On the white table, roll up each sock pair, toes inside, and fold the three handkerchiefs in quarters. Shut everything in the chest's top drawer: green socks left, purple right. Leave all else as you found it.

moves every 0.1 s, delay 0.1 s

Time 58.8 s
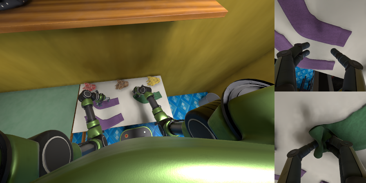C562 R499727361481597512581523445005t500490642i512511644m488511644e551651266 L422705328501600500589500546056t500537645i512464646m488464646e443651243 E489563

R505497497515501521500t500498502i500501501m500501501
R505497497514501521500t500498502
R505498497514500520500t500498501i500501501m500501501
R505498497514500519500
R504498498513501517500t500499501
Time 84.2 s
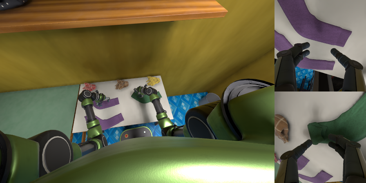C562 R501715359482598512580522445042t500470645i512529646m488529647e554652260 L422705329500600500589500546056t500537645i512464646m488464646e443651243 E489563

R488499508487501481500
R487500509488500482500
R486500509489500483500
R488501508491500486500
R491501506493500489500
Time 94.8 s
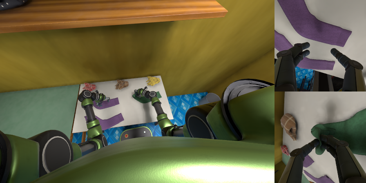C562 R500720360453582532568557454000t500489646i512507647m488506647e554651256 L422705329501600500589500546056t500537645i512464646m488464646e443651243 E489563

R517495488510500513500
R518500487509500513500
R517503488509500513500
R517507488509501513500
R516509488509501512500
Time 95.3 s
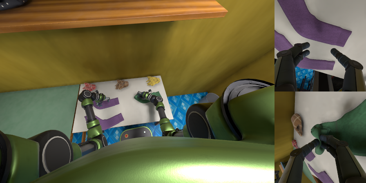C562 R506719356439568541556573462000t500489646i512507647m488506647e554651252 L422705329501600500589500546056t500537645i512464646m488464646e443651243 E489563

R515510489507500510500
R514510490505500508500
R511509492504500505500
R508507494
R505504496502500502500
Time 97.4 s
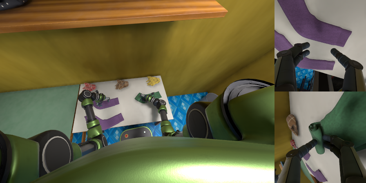C562 R513724351445575537562566457026t500478645i512521646m488521646e553651248 L422705329500600500589500546056t500537645i512464646m488464646e443652243 E489563

R506496496486500479500t500497500i500503500
R506496497486501479500
R505497496486501479500m500499500
R505497497486500480500
R504497497486500480500
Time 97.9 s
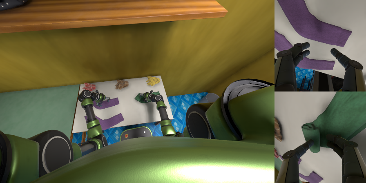C562 R516723349472594519578534447033t500474645i512524647m488524647e555651247 L422705329500600500589500546056t500537645i512464646m488464646e443651243 E489563

R503497499486500480500
R501497500487501481500
R500496500489501483500
R500497500492501488500
hold
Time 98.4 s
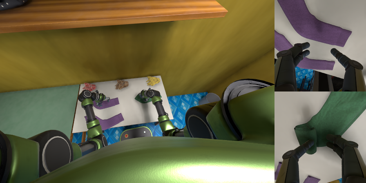C562 R516722349494600505582508443032t500474645i512524647m488524647e555651254 L422705329500600500589500546056t500537645i512464646m488464646e443651243 E489563

hold
hold
hold
R499495500499499498500
R497490501497499496500
R493486504495499492500
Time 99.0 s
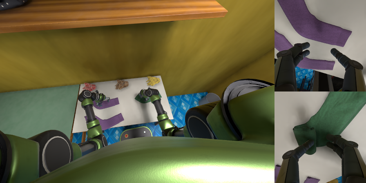C562 R516721349497600502582503443032t500474645i512524647m488524647e555651256 L422705329500600500589500546056t500537645i512464646m488464646e443651243 E489563

R489486507493500490500
R484489511492500488500
R481493512492500489500
R480496514493500490500
R480498513493500491500
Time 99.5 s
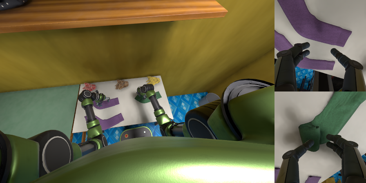C562 R511717352511599493582487444032t500474645i512524647m488524647e551651268 L422705329500600500589500546056t500537645i512464646m488464646e443651243 E489563

R482499512494500492500
R485499510496500494500
R490499506
R495499503499500498500
hold
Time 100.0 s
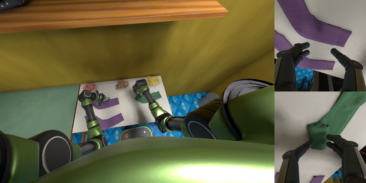C562 R505717356520597487580476445032t500474645i512524647m488524647e546650277 L422705328501600500589500546056t500537645i512464646m488464646e444651242 E489563

hold
hold
R496503502501500502500t500497500i500503500m500503500
R493507505502500503500
R491512506502500503500t500498500m500503500
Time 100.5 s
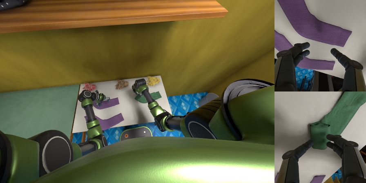C562 R504718357519597487580477445036t500472645i512526647m488525647e545650278 L422705328501600500589500546056t500537645i512464646m488464646e443651242 E489563

R493516505502500503500
R495519503
R498519501
R500514500
hold
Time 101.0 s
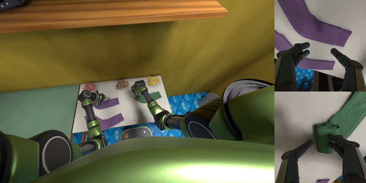C562 R502725359517598488581479445038t500472645i512527647m488527647e544649279 L422705328501600500589500546056t500537645i512464646m488464646e443651242 E489563

hold
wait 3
R500500499
R500501499
R500502499
R500503499
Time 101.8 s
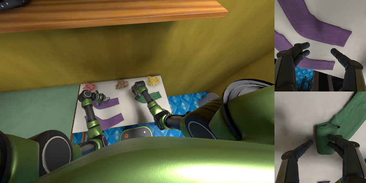C562 R502726359517598488581480445038t500472645i512527647m488527647e544649280 L422705328501600500589500546056t500537645i512464646m488464646e443651242 E489563

hold
R501503500
R501503500
R501503500
R500503499i500499500
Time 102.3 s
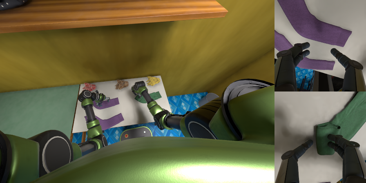C562 R502727359517598488581480445038t500472645i512528647m488527647e544649280 L422705328501600500589500546056t500537645i512464646m488464646e443651242 E489563

R500503499
R501499499
Rm500499500
R501499499
hold
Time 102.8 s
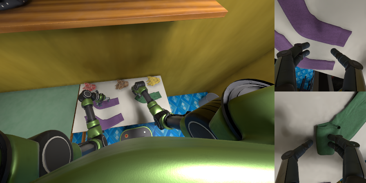C562 R502727359517598488581479445038t500472645i512527647m488527647e544649280 L422705328501600500589500546056t500537645i512464646m488464646e443651242 E489563

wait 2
R501500498t500505500i500495500m500495500
R502500497500501499500
R503500497499501498500t500505500i500495500m500495500
R504500497498500497500t500505500i500495500m500495500
R504500497498500496500t500505500i500495500m500495500
R503500497497500496500t500505500i500495500m500495500
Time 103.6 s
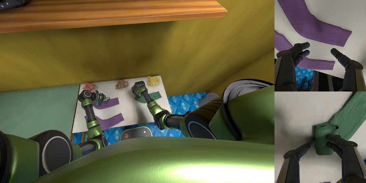C562 R503727358519597487580477445026t500479645i512522647m488522647e543649280 L422705328501600500589500546056t500537645i512464646m488464646e443651243 E489563

R503500497496500495500t500505500i500495500m500495500
R503500497496500495500t500505500i500495500m500495500
R504499496501500502500t500505500i500494500m500495500
R505497495507500510500t500505500i500494500m500495500
R507496494512500517500t500505500i500494500m500494500
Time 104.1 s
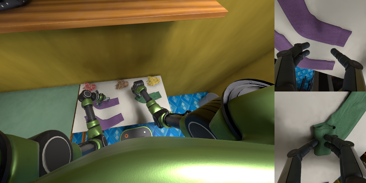C562 R504727357523596484579472445014t500485646i512516647m488517647e544649280 L422705328501600500589500546056t500537645i512464646m488464646e444651242 E489563

R508496494515500520500t500506500i500493500m500494500
R507497495516500521500t500506499i500493499m500494499
R506498496516500522500t500507499i500492499m500493499
R505499496515500522500t500507499i500492498
R504499497515500521500t500502499i500497499m500494500
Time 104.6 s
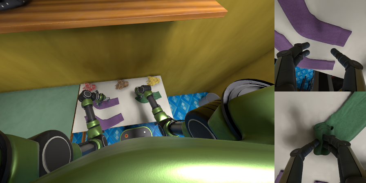C562 R505725356495600503582505444004t500490646i512512648m488511647e552652264 L422705329501600500589500546056t500537645i512464646m488464646e443651243 E489563

R503499498513501518500m500494500
R502500498510501514500m500493499
R502500499506501509500m500493499
Rt500504499i500497499m500497499
R500500500502500502500t500513494i500491496m500491495
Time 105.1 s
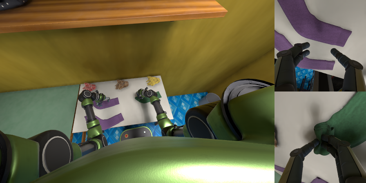C562 R506725356475596516578530446003t500488647i512511647m488506648e554652257 L422705329500600500589500546056t500537645i512464646m488464646e443652243 E489563

Rt500521489i500484493m500484492
Rt500526485i500480490m500480489
hold
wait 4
R501498499501499501500
R502495498502498503500
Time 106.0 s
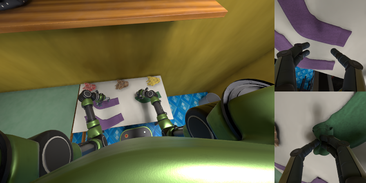C562 R506725356474595518578531446000t500491646i512508646m488506647e554652257 L422705329500600500589500546056t500537645i512464646m488464646e443651243 E489563

R505491497504497506500
R507488495505495508500
R509486493506493510500
R511485492507491511500
R512486492507489512500
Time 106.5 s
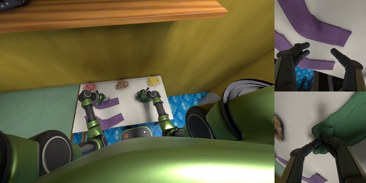C562 R508721354465591521578541453000t500491645i512508646m488506647e555651253 L422705329501600500589500546056t500537645i512464646m488464646e443651243 E489563

R514488491506488512500
R515490490505487511500
R516492490505486511500
R517494491504485511500
R518497493504484511500
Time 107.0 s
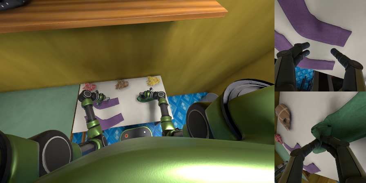C562 R513717351447583520577556470000t500491645i512508646m488506647e553651254 L422705329501600500589500546056t500537645i512464646m488464646e443651243 E489563

R520499496503484511500
R521502497502484510500
R521503499502484510500
R521504500502484509500
R520505501501485508500
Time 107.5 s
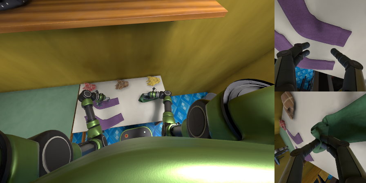C562 R521717349431572509571569491000t500491645i512508646m488506647e555651267 L422705329500600500589500546056t500537645i512464646m488464646e443651243 E489563

R519507502501485506500
R517508503500487505500
R516508503500488504500
R512507503499491504500
R509506502500493502500
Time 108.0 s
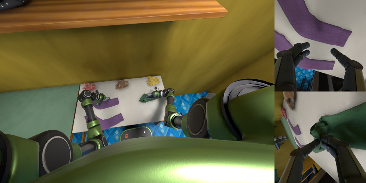C562 R528720350426567497567575503000t500491645i512507646m488506647e561648284 L422705328500600500589500546056t500537645i512464646m488464646e443651242 E489563

R505503501500496501500
hold
R501500499500499500500
hold
hold
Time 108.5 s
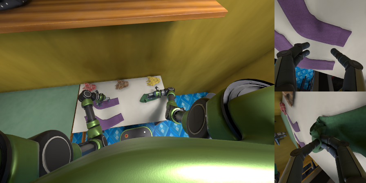C562 R529721351425565493565576506000t500491645i512507646m488506647e562647289 L422705328500600500589500546056t500537645i512464646m488464646e443651242 E489563

hold
R503500502500497499500
R506501504500494498500
R508501507500491497500
R509502506501490497500
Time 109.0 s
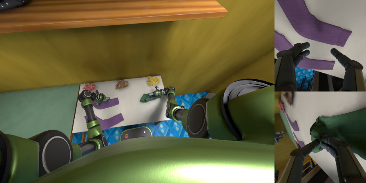C562 R531722352426567490566575509000t500491645i512507646m488506647e564645294 L422705328500600500589500546056t500537645i512464646m488464646e443651242 E489563

R507501505
hold
hold
hold
hold
